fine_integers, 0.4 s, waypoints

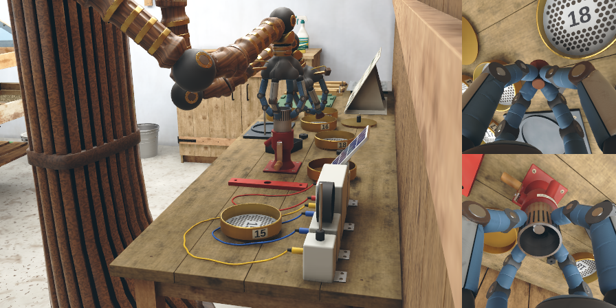R 432 317 189, 0 0 -100, -3 100 0, 52, tips 0 -35 177, 37 -1 178, 1 36 178, -35 0 177. L 416 674 127, 27 34 -90, 60 -79 -12, 11, tips 0 15 178, 15 0 178, 0 -15 179, -15 0 178. Camera 1098 -1181 555, -48 83 -29, 87 49 -4
43198,31689,18911,447,-31378,25,5233,0,-3545,17718,3661,-132,17762,147,3648,17750,-3521,35,17745,41571,67380,12750,-27025,-8703,-5433,1078,0,1499,17838,1526,-5,17847,-14,-1539,17888,-1523,37,17785

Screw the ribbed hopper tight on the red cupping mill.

43184,31860,19017,-12667,-28748,-46,3757,0,-1829,16920,848,135,16359,9,931,16413,-830,-164,16349,41568,67400,12761,-27025,-8703,-5440,60,300,-601,16537,-1570,295,15746,102,1359,15989,1082,-63,15987
